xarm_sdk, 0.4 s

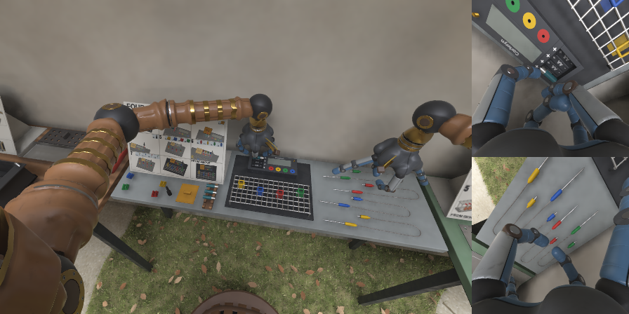R 613 -408 134, 0 0 -100, 100 1 0, 15, tips 0 -18 163, 146 0 158, 0 18 163, -146 0 158. L 726 30 67, 18 0 -98, -98 0 -18, 0, tips 0 -12 161, 40 0 179, 0 24 113, -40 0 179. Base. Camera 114 10 765, 63 11 -77, 17 -99 0
right.set_servo_cartesian([613.1, -408.1, 134.0, -179.9, -0.1, 90.7])
right.set_gripper_position(67)
right.move_thumb(0.0, -17.6, 162.8)
right.move_index(145.6, 0.0, 157.6)
right.move_middle(0.0, 17.5, 162.5)
right.move_ring(-145.6, 0.0, 157.6)
left.set_servo_cartesian([726.4, 30.1, 67.3, -169.8, -0.3, -90.0])
left.set_gripper_position(0)
left.move_thumb(0.0, -11.5, 160.6)
left.move_index(39.6, 0.0, 179.1)
left.move_middle(0.0, 24.3, 113.1)
left.move_ring(-39.6, 0.2, 179.0)
base.move(0.0, 0.0, 0.0)

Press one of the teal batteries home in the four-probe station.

right.set_servo_cartesian([613.1, -407.4, 134.4, -179.9, 0.0, 90.7])
right.set_gripper_position(68)
right.move_thumb(0.0, -17.5, 162.8)
right.move_index(146.3, 0.0, 157.5)
right.move_middle(0.0, 18.1, 162.7)
right.move_ring(-146.3, 0.0, 157.5)
left.set_servo_cartesian([726.8, 56.8, 55.4, -169.9, -0.3, -90.0])
left.move_thumb(0.0, -15.3, 155.6)
left.move_index(39.7, 0.0, 179.0)
left.move_middle(0.0, 25.7, 113.5)
left.move_ring(-39.8, 0.2, 179.6)
base.move(-0.1, 0.1, 0.0)
